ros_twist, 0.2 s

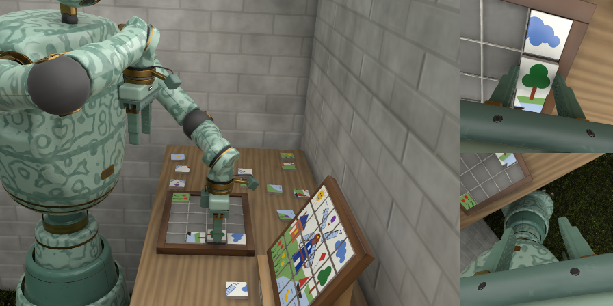R 309 -94 1101, 0 -1 -100, 15 -99 1, 60. L 465 11 823, 0 0 -100, 37 -93 0, 47. Base. Camera 825 -970 1504, -30 87 -40, 94 35 5

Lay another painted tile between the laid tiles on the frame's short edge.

right_twist: {linear: {x: 0.059, y: -0.085, z: -0.046}, angular: {x: 0.01, y: 0.00, z: 1.28}}
right_gripper: {position: 0.060}
left_twist: {linear: {x: 0.000, y: -0.002, z: -0.023}, angular: {x: 0.02, y: -0.01, z: 0.00}}
left_gripper: {position: 0.042}
cmd_vel: {linear: {x: 0.000, y: 0.000}, angular: {z: 0.00}}
